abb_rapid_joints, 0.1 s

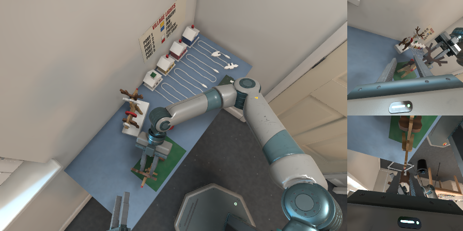R joints 44 53 -52 112 97 -66 -47, 520 -157 232, -3 70 -72, -100 -1 2, 31. L joints 11 12 -18 110 -116 63 9, 572 -24 200, 37 -87 -33, -44 -47 76, 62. Torso joints 856. Base. Camera 408 -164 1119, 11 -28 -95, -92 -40 1
T_ROB_R: MoveAbsJ [44.4,53.1,-52.4,112.0,97.5,-66.3,-46.6], vmax, fine, tool0;
T_ROB_R: g_MoveTo 30.6;
T_ROB_L: MoveAbsJ [11.0,11.8,-17.8,110.5,-116.1,62.5,9.3], vmax, fine, tool0;
T_ROB_L: g_MoveTo 61.9;
Set_torso [856.1];
Set_base [0.0,0.0,0.0];

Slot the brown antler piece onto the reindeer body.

T_ROB_R: MoveAbsJ [42.2,52.3,-52.6,110.4,96.7,-64.3,-50.5], vmax, fine, tool0;
T_ROB_R: g_MoveTo 20.7;
Set_base [0.0,-0.1,0.0];
